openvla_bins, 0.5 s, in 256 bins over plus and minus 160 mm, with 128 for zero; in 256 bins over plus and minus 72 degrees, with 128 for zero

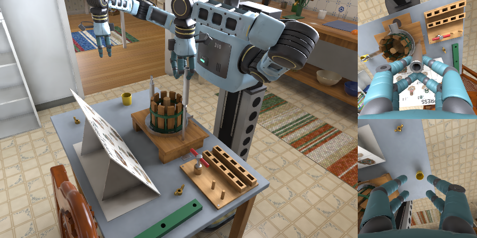R -336 -306 1151, -4 81 58, -32 -56 76, 38, tips 19 -27 131, 19 27 131, -19 26 131, -19 -26 131. L 9 -148 846, -6 78 62, 32 61 -73, 14, tips 19 15 130, 19 -15 131, -19 -5 126, -19 5 127. Base. Camera 734, 4 -81 -59

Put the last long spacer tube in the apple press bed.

128 128 128 128 128 128 85 128 128 128 128 128 128 128 128 128 128 128 128 128 137 135 128 128 128 0 128 128 128 128 128 128 128 128 128 128 128 128 128 128 128
